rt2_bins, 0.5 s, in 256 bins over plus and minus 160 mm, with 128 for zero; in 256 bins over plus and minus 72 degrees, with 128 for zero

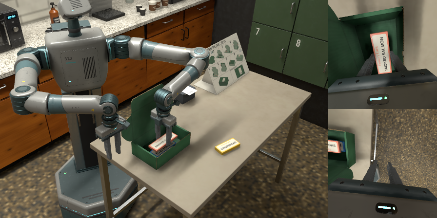R 644 39 161, 0 0 -100, 45 -90 0, 39. L 532 313 68, 0 0 -100, 89 46 0, 57. Base. Camera 1730 -140 1155, -77 29 -57, 35 94 1

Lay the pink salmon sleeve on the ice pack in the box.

0 128 128 128 128 128 128 178 127 127 110 128 127 128 107 128 128 128
